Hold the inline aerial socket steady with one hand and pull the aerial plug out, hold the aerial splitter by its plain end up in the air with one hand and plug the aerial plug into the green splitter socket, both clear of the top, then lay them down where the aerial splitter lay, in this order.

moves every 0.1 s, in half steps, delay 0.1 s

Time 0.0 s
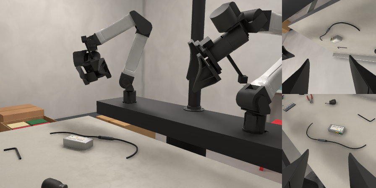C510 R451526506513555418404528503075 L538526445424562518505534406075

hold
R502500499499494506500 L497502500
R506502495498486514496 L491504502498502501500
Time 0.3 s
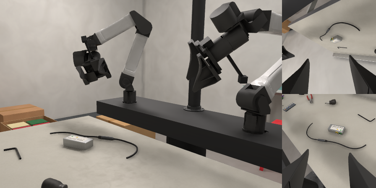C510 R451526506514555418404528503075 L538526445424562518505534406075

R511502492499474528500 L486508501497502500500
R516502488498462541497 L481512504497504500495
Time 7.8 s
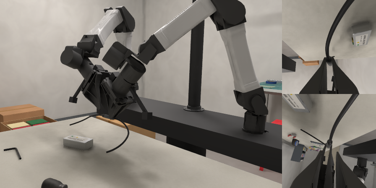C510 R471550460556558441563516576028 L476555453447571547432498427010

R501524494
R498520497
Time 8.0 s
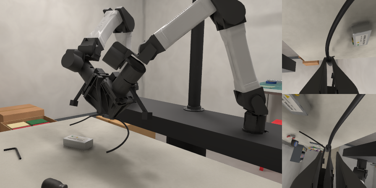C510 R472552459556558441563516576028 L476555453447571547432498427010

R497514500
hold
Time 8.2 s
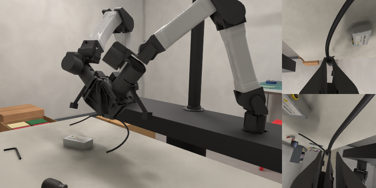C510 R472554459556558441563516576028 L476555453447571547432498427010

R500502500
hold
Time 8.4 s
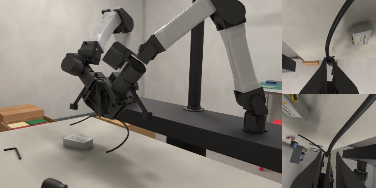C510 R471555459556558441563516576028 L476555453447571547432498427010

R500500500498498501472
hold
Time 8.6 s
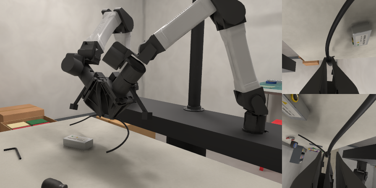C510 R471555459556558441563516576025 L476555453447571547432498427010

R500502500500500500500
hold
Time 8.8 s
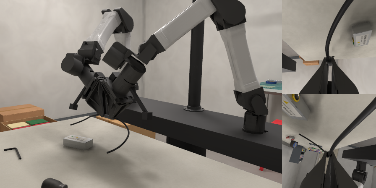C510 R471555458556558441563517576009 L476555453447571548432498427010

hold
hold
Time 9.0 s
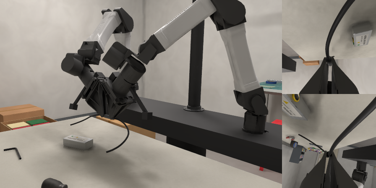C510 R471555458556558441563517576009 L476555453447571547432498427010

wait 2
R498502504503500500500 L500502497499500498500
R487512512508506504500 L519514488496496488500
R474522522516510511500 L542528476492492476500
R459534535523516518500 L570542463485488464500
R446542548531520522500 L597554453481484452500
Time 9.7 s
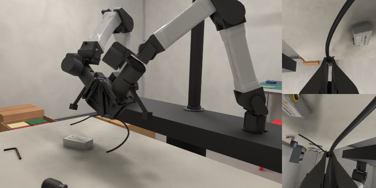C510 R471555459555559441563517576009 L477555452448571547432499427010

R433550557537524527500 L619562442477480440500
R422554566544528532500 L639568432473478430500
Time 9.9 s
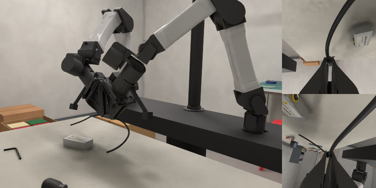C510 R470556459555560441564516576009 L478555452449572546432500426010

R417552572547530537500 L653566428470476423500
R423544570545526537500 L655556437471480424500
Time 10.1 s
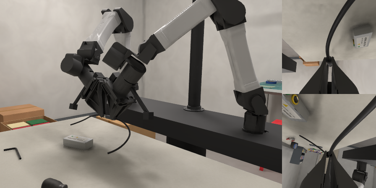C510 R468557461552563442565515574009 L480557450451575544434501425010

R464516539 L585520474485492459500
L539508489493496480500
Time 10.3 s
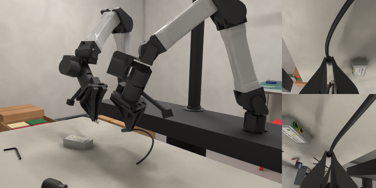C510 R460562468538577448570512570009 L495563443469589533441510420010

hold
R495500504502502503500
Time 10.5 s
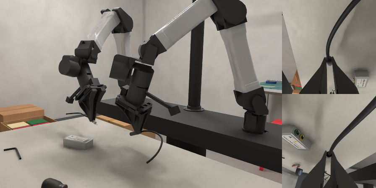C510 R459562470536579451571511569009 L499564442475592531443512419010

R497500502
hold
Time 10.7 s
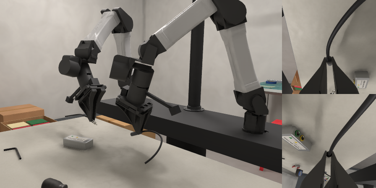C510 R458562470535580451571512569009 L499564442476592531443512419010

hold
hold
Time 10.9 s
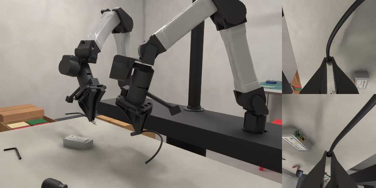C510 R458562470534580451571512569009 L499564442476592531443512419010

hold
hold
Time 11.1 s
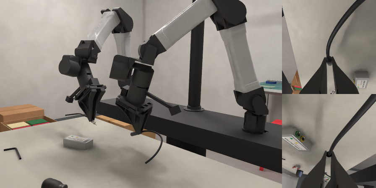C510 R458562470534580451571512569009 L499564442476592531443512419010

hold
hold
R498496501499506498500 L489506508499494506500
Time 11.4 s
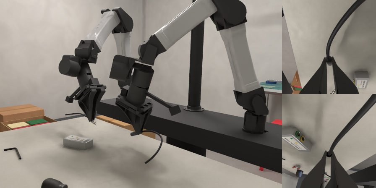C510 R458562470534580451571512569009 L499564442476592531443512419010

R498494501496512495500 L471510521501490514500
R498490501494520492500 L452514536504484525500
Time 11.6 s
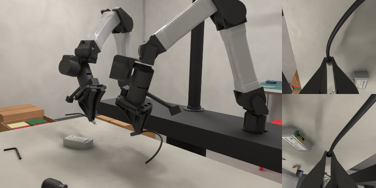C510 R458562470534580451572512569009 L499564443476592531443512418010

R498486501494526489500 L437516547505480531500
R498484501492532486500 L431520551505478534500
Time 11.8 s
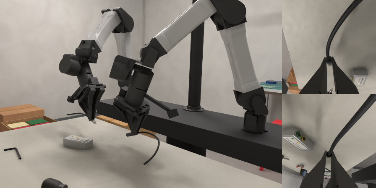C510 R458562470533578447576511564009 L495566446467590530447509416010

R497482500490534487500 L428520551503476535500
R497482500489536486500 L427522549505478534500
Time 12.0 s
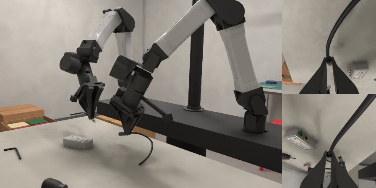C510 R458560470531576443583509556009 L488567451455585529453505412010

R500482500489534486500 L432522546505480531500
R500482500491534484500 L450520537504486525500
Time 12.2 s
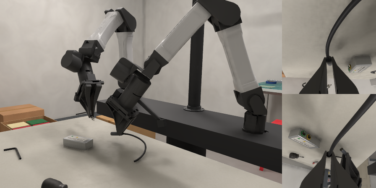C510 R457558470527573437589507545009 L481569455444579525459501409010

R498482501491534484500 L470518523502490516500
R498482501492536486500 L486520511
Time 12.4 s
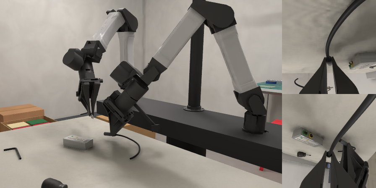C510 R458557471523570432594503535009 L476571459436573523464498407010

R500486500490536487500 L492520503500498503523
R502490493489536486500 L497516500
